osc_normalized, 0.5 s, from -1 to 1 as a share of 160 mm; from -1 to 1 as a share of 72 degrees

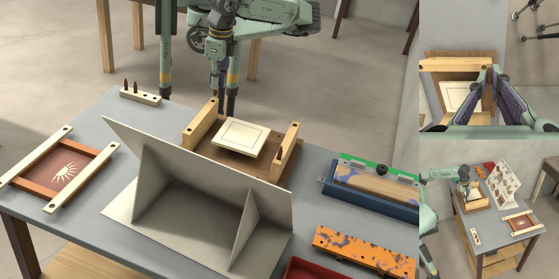R 573 3 155, -1 0 -100, -88 48 0, 9. Base. Camera 1633 -150 792, -78 11 -62, 9 99 6

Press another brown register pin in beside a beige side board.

[0.390, 0.634, 0.011, 0.000, 0.000, 0.000, 1.00, 0.000, 0.000, 0.000]
